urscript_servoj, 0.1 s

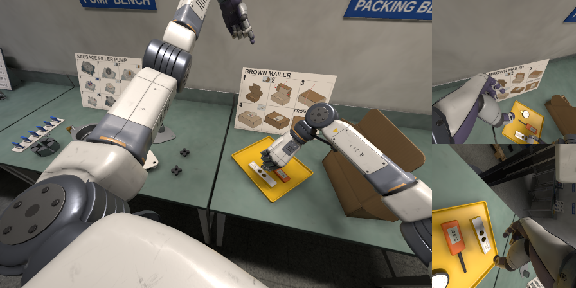R joints 70 10 -70 74 -79 90 49, 516 80 110, 22 50 -84, -97 3 -24, 31, tips 15 15 124, 15 79 125, 6 43 74, -10 40 66, -22 39 59. L joints 97 24 -24 33 54 -102 40, 715 294 425, -13 -69 -71, -86 -28 42, 32, tips 15 -14 125, 15 -80 125, 6 -43 74, -10 -40 66, -21 -39 60. Torso joints 729. Base. Head 34 47. Camera 116 44 579, 56 37 -74, 55 -83 0
servoj([1.2267, 0.1813, -1.2223, 1.2934, -1.3780, 1.5645, 0.8604]) # right
rq_move(173) # right
set_thumb([0.015, 0.015, 0.124]) # right
set_index([0.015, 0.079, 0.125]) # right
set_middle([0.006, 0.043, 0.074]) # right
set_ring([-0.010, 0.040, 0.066]) # right
set_little([-0.022, 0.039, 0.059]) # right
servoj([1.6851, 0.4170, -0.4168, 0.5839, 0.9378, -1.7862, 0.7053]) # left
rq_move(169) # left
set_thumb([0.015, -0.014, 0.125]) # left
set_index([0.015, -0.080, 0.125]) # left
set_middle([0.006, -0.043, 0.074]) # left
set_ring([-0.010, -0.040, 0.066]) # left
set_little([-0.021, -0.039, 0.060]) # left
set_torso([0.729])
set_base([0.000, 0.000, 0.0000])
set_head([0.5856, 0.8280])

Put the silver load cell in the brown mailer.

servoj([1.1696, 0.1966, -1.1917, 1.2580, -1.3182, 1.5354, 0.9223]) # right
rq_move(172) # right
set_thumb([0.014, 0.015, 0.124]) # right
set_index([0.014, 0.079, 0.125]) # right
set_middle([0.006, 0.044, 0.075]) # right
set_ring([-0.010, 0.040, 0.067]) # right
set_little([-0.021, 0.039, 0.060]) # right
rq_move(170) # left
set_middle([0.007, -0.043, 0.074]) # left
set_ring([-0.010, -0.040, 0.067]) # left
set_little([-0.020, -0.039, 0.060]) # left
set_base([0.000, 0.000, 0.0001])
